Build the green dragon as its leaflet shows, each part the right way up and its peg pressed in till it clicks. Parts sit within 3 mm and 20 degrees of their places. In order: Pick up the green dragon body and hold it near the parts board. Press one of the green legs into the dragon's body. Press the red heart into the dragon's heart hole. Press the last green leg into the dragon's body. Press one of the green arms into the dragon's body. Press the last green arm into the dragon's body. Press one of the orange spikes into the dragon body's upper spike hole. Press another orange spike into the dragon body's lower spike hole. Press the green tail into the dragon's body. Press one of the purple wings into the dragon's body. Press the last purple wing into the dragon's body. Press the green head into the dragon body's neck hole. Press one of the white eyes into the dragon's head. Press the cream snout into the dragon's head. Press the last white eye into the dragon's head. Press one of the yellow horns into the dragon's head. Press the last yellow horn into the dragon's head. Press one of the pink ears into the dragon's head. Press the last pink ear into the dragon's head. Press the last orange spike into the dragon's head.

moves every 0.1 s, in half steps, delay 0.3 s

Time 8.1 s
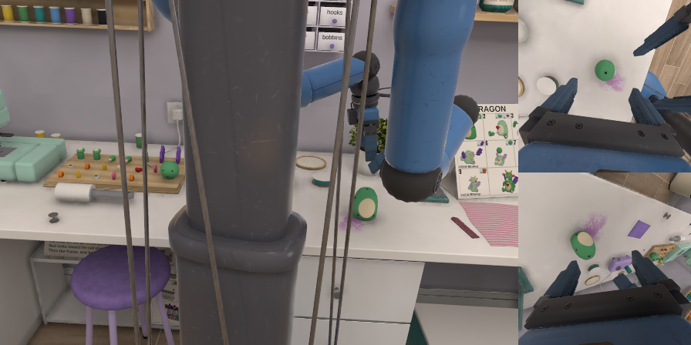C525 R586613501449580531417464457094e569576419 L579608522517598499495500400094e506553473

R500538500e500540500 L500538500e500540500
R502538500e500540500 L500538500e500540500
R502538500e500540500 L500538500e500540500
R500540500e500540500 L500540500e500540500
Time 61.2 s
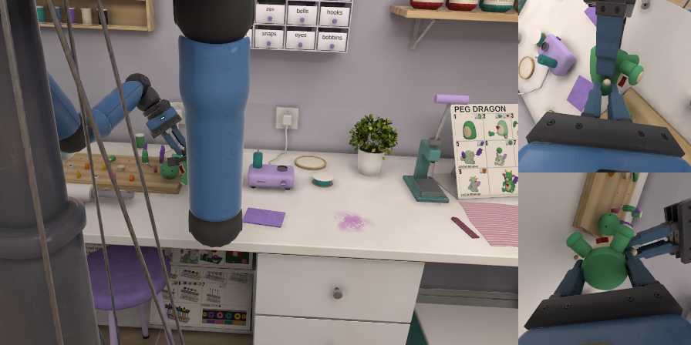C525 R459629545467554578455419537072e485601419 L451624554558579481425543450017e395586488

L509508489
L511510489
L512510486498502498500
L512510486
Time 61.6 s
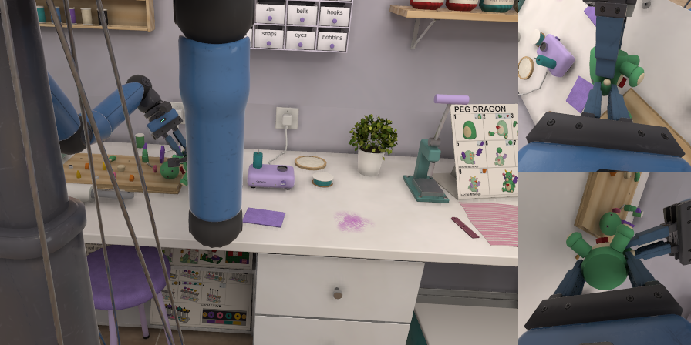C525 R459630544468554578455419538072e485601419 L452625553558580482425543450017e395587487

hold
hold
hold
L510508487
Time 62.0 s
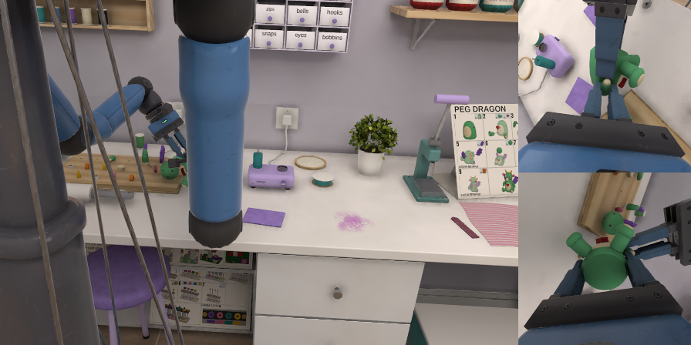C525 R460630544469556577454420539072e485601419 L452626552558580482425543450017e396587487

L512508484
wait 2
R489486509 L510508487
hold
L509506489
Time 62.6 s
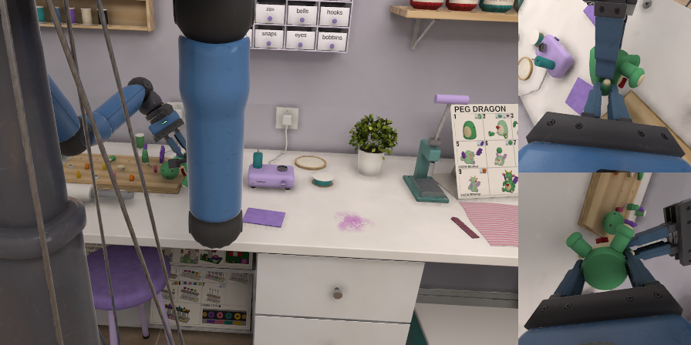C525 R460630543469556577454420539072e485601418 L453626552558580482425543451017e396587486

L505500493498500500500
L500496498500500500500
L496492502502500502500
L495490505502498502512
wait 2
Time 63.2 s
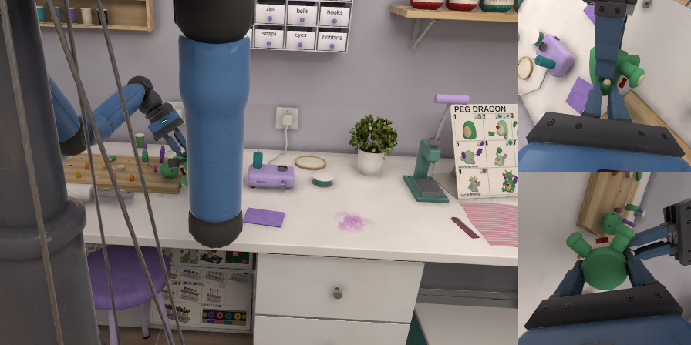C525 R459630544468555577455420538072e485601419 L452626552557580483425543451017e396587486

L500498500
L498496502
L493492505
L485488510
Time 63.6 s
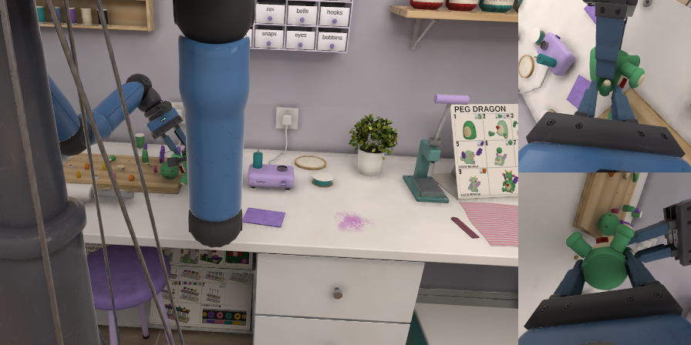C525 R458629545467554578455419537072e485601419 L451625553557581484425543450029e395587486

L474480519502500502500
R500496500499502504500 L461476527504502501500
R500496500496510515500 L450484532509504505500
R500496500491516527500 L442498537515506508503
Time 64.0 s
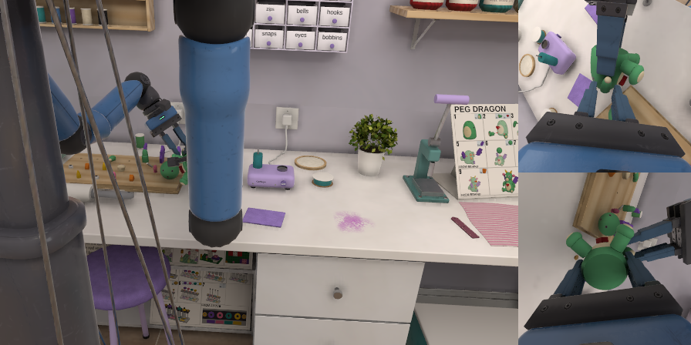C525 R458629545467554578455419537072e485601419 L450623554557581484425543450029e395586488

R500494500485522540500 L436510540520508514500
R500492502482528553500 L431518543524510517500
R500492504481532557500 L431520543525512519500
R500492502479534559500 L429520543525512519500
